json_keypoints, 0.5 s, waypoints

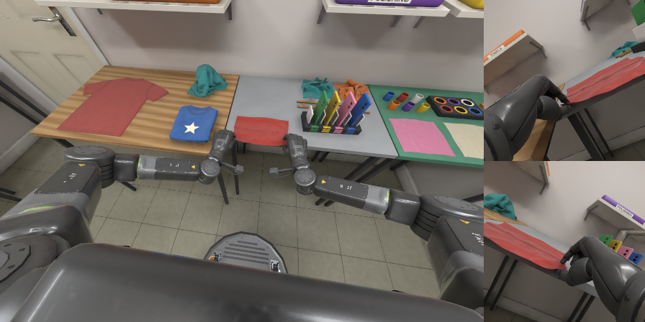R 552 -105 13, 70 20 -69, 70 0 71, 4, tips 15 33 124, 16 60 126, 7 43 75, -10 40 66, -22 39 59. L 546 115 10, 70 -17 -70, -71 0 -71, 0, tips 16 -39 125, 17 -54 126, 7 -45 63, -10 -43 56, -22 -42 51. Base. Head 8 54. Camera 96 10 556, 53 8 -85, 14 -99 -1
{"right": {"points": [468.6, -129.8, 95.4, 543.7, -105.4, 4.2, 560.7, -105.5, 21.3], "thumb": [15.0, 32.6, 124.2], "index": [15.9, 60.0, 125.5], "middle": [6.6, 43.5, 74.6], "ring": [-9.7, 40.2, 66.5], "little": [-21.5, 38.9, 59.4]}, "left": {"points": [462.5, 136.2, 93.6, 539.0, 115.3, 3.0, 553.1, 115.3, 17.2], "thumb": [15.6, -39.0, 124.8], "index": [17.3, -53.8, 126.2], "middle": [6.5, -44.7, 63.0], "ring": [-10.0, -42.7, 55.7], "little": [-21.8, -41.7, 50.7]}, "base": [0.0, 0.0, 0.000], "head": [0.139, 0.943]}

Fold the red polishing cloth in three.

{"right": {"points": [463.5, -129.8, 91.9, 539.8, -105.4, 2.0, 554.2, -105.5, 16.6], "thumb": [15.1, 40.1, 124.3], "index": [17.0, 49.7, 124.8], "middle": [5.7, 43.5, 73.9], "ring": [-9.8, 39.5, 66.0], "little": [-21.3, 38.9, 59.2]}, "left": {"points": [462.7, 136.1, 93.0, 539.1, 115.2, 2.3, 553.3, 115.1, 16.4], "thumb": [16.7, -52.5, 120.1], "index": [19.1, -38.3, 120.3], "middle": [6.5, -44.2, 63.4], "ring": [-10.0, -42.5, 55.9], "little": [-21.4, -41.7, 50.7]}, "base": [0.1, 0.0, 0.000], "head": [0.139, 0.942]}
